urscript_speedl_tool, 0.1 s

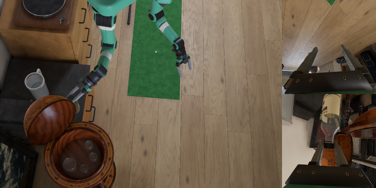R -329 1797 786, -72 46 -52, 59 0 -81, 31. L 395 2043 1117, 31 88 -36, 76 0 65, 80. Base. Camera 2093, 4 91 42, 100 -4 0

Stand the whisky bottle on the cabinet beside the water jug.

speedl(in_tool([0.115, -0.118, 0.162, 0.00, 0.00, 0.00]), a=5) # right
rq_move(254) # right
speedl(in_tool([0.000, 0.000, 0.000, 0.00, 0.00, 0.00]), a=5) # left
rq_move(0) # left
set_base([0.000, 0.000, 0.00])
